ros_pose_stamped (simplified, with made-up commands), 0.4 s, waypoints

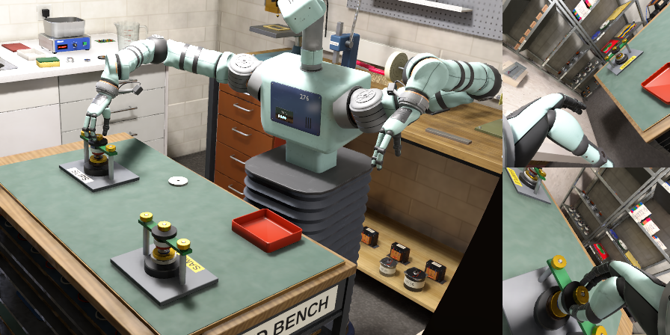R 561 -346 137, -1 -1 -100, 98 18 -1, 34, tips 13 16 104, 20 63 105, 6 63 106. L 396 459 282, 0 0 -100, -100 0 0, 81, tips 13 10 103, 18 -89 104, 3 -90 105. Camera 1548 995 767, -72 -57 -40, -64 76 7
right_pose: {position: {x: 0.5607, y: -0.3459, z: 0.1370}, orientation: {x: -0.642, y: -0.767, z: 0.007, w: 0.002}}
right_gripper: {position: 0.0344}
right_thumb: {thumb_x: 0.0128, thumb_y: 0.0160, thumb_z: 0.1044}
right_index: {index_x: 0.0203, index_y: 0.0625, index_z: 0.1053}
right_middle: {middle_x: 0.0056, middle_y: 0.0635, middle_z: 0.1057}
left_pose: {position: {x: 0.3961, y: 0.4592, z: 0.2821}, orientation: {x: -0.707, y: 0.707, z: 0.001, w: 0.000}}
left_gripper: {position: 0.0806}
left_thumb: {thumb_x: 0.0127, thumb_y: 0.0103, thumb_z: 0.1033}
left_index: {index_x: 0.0178, index_y: -0.0891, index_z: 0.1042}
left_middle: {middle_x: 0.0035, middle_y: -0.0896, middle_z: 0.1052}

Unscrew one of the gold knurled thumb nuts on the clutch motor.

right_pose: {position: {x: 0.5629, y: -0.3457, z: 0.1373}, orientation: {x: -0.911, y: -0.412, z: 0.001, w: 0.002}}
right_gripper: {position: 0.0343}
right_thumb: {thumb_x: 0.0129, thumb_y: 0.0157, thumb_z: 0.1044}
right_index: {index_x: 0.0203, index_y: 0.0618, index_z: 0.1053}
right_middle: {middle_x: 0.0056, middle_y: 0.0637, middle_z: 0.1056}
left_pose: {position: {x: 0.3966, y: 0.4594, z: 0.2818}, orientation: {x: -0.707, y: 0.707, z: 0.001, w: 0.000}}
